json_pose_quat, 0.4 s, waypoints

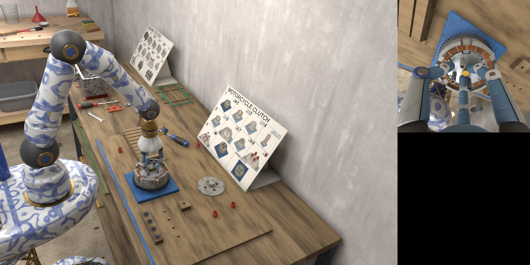R 417 -53 102, 1 -1 -100, -14 -99 1, 24, tips 0 -28 147, 14 7 148, -15 8 149. Base. Camera -36 -923 919, 51 66 -56, 82 -57 7
{"arm": {"position": [0.417, -0.053, 0.102], "rotation": [0.003, 0.998, -0.068, 0.003], "gripper": 0.024, "thumb": [0.000, -0.028, 0.147], "index": [0.014, 0.007, 0.148], "middle": [-0.015, 0.008, 0.149]}, "base": [0.000, 0.000, 0.000]}

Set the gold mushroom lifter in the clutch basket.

{"arm": {"position": [0.418, -0.054, 0.119], "gripper": 0.032, "thumb": [0.000, -0.034, 0.147], "index": [0.019, 0.010, 0.148], "middle": [-0.019, 0.010, 0.148]}, "base": [0.001, 0.000, 0.000]}
